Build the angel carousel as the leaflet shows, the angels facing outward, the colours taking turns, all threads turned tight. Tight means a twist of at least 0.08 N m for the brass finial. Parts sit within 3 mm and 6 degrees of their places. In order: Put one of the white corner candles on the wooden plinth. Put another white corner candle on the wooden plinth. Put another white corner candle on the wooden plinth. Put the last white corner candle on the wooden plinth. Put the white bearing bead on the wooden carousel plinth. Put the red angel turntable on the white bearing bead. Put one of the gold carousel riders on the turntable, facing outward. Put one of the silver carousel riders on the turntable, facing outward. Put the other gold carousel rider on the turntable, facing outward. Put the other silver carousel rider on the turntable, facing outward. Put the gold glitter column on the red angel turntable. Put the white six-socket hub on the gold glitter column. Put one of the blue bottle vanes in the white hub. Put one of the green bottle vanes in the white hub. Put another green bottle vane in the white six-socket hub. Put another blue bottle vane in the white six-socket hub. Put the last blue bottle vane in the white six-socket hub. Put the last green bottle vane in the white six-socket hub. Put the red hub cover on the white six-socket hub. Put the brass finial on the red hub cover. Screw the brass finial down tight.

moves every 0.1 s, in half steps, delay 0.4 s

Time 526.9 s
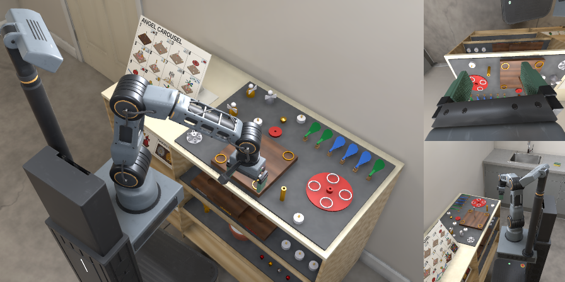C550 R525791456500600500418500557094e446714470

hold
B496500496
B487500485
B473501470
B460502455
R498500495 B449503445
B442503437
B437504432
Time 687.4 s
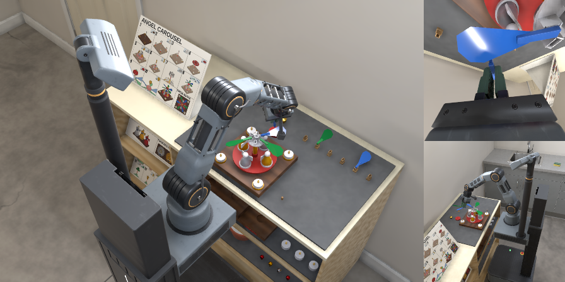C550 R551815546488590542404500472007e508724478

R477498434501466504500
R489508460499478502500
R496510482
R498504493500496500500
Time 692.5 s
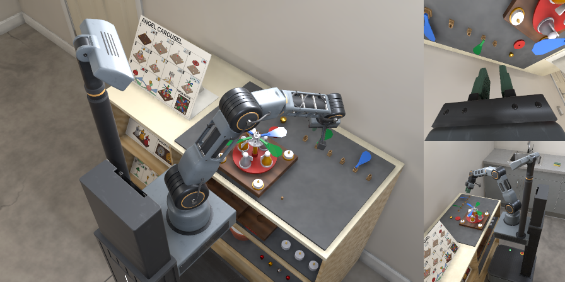C550 R595802521501590543400499504022e519727469

R586608484499548497500
R579604486499544497500
R570592489498538499500
R549572494498528499500
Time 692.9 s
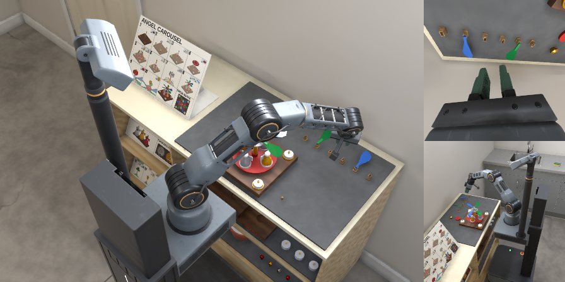C550 R618818517515591538408499539022e534740471

R527550501499518497500
R511526504501508498500
hold
hold
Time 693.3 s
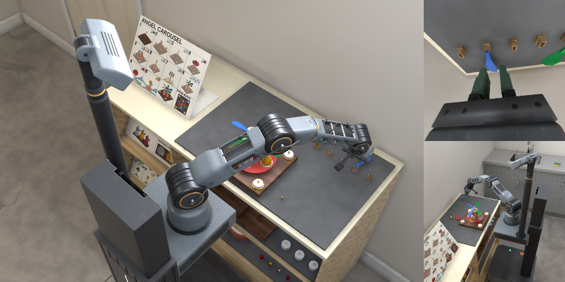C550 R634838514525592531423499564022e546758474

hold
hold
R503508503498500499500
R506516506
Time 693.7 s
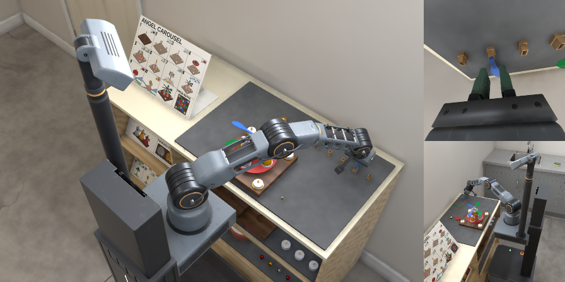C550 R636843515527591530427499568022e548764475

R506522506
R506520506
hold
hold
hold
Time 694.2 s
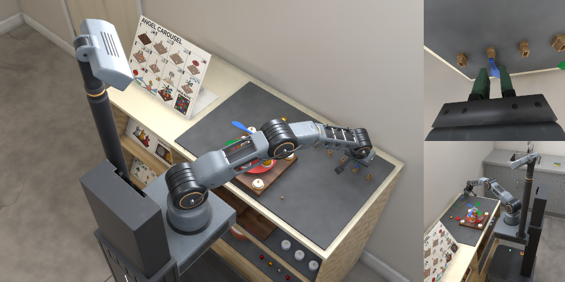C550 R636844515528592529427500568022e549766475

R500500500500500500484
hold
hold
hold
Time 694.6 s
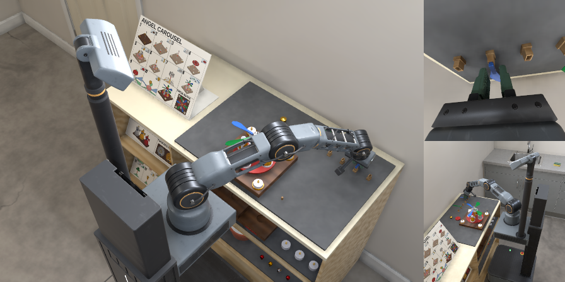C550 R637847516528592529427500568022e550769476

hold
hold
hold
hold
hold
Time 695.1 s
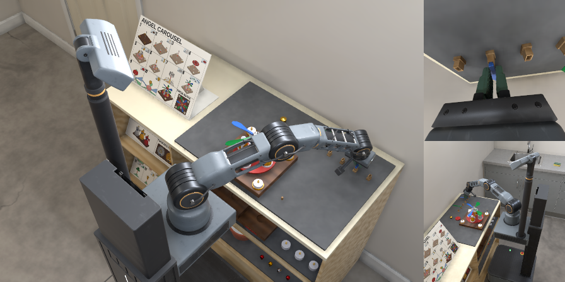C550 R637847516528592529427500568008e550769476

hold
R498484499
R498466499
R494452498
R491448497500502500500
R475442498501522498500
R460434499501546498500
R441420500499566497500
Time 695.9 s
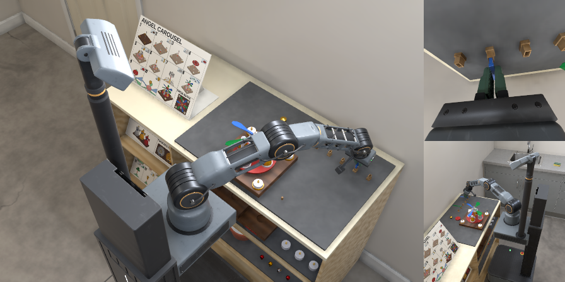C550 R637844516528592529427500568007e549767476

R429412498498578499500
R418412496501582498500
R415418495501584498500
R406428496500586500500
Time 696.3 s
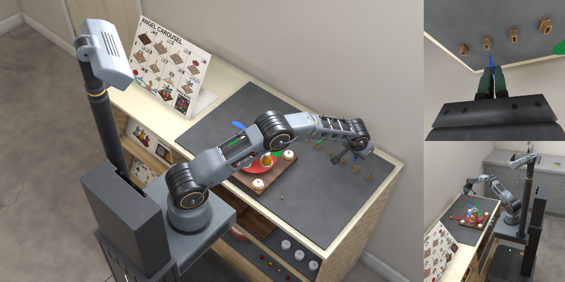C550 R632832516533591525439500579007e543754475

R393440498498592499500
R378456497498594499500
R369474498496596499500
R363490498496596499500
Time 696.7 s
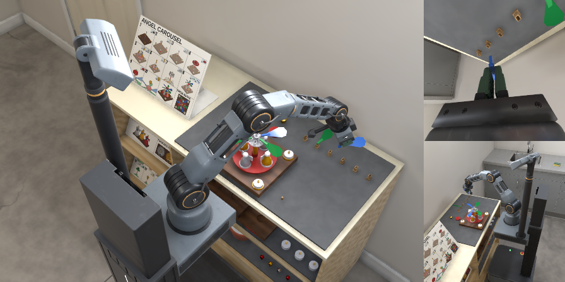C550 R616814515542591504491500600007e526735477

R358500498496594499500
R356504499498594499500
R355508501497594501500
R359510503497592501500
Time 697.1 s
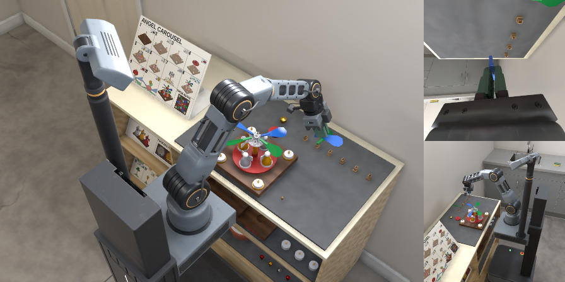C550 R591805514536590477554500584007e512726478

R369512504497584501500
R392514504497570501500
R431518503499550502500
R463516502499530502500
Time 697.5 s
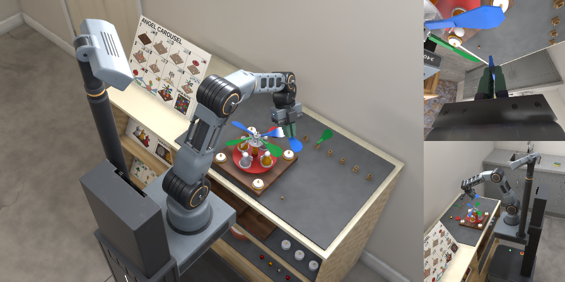C550 R562805514515590458595500533007e504723479

R487510502
hold
hold
hold
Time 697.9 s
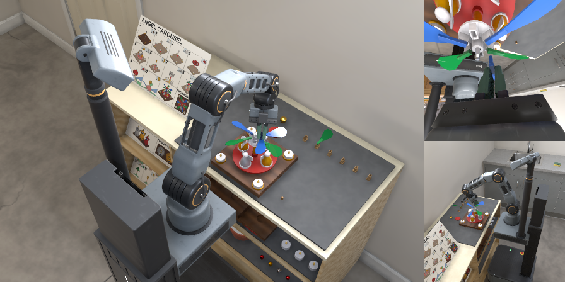C550 R540808514493589455599499484007e499721478

hold
hold
hold
R486502493500506500500
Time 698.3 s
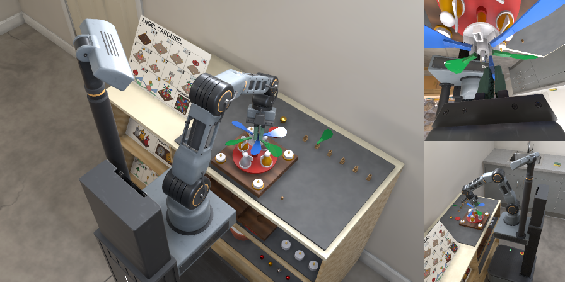C550 R538809515490589456598500478007e499721479

R474504489500510500500
R478504490
R492506497
R500508500
R500508500
R500510500
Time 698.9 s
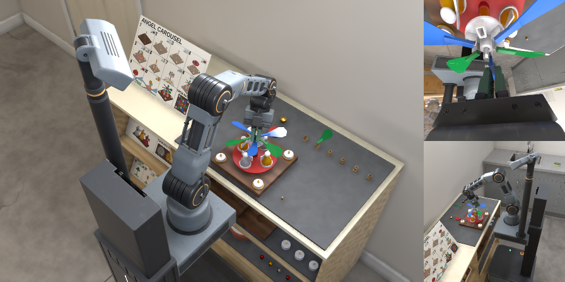C550 R535810513488589456597500474007e498721478

R500512500
hold
hold
hold
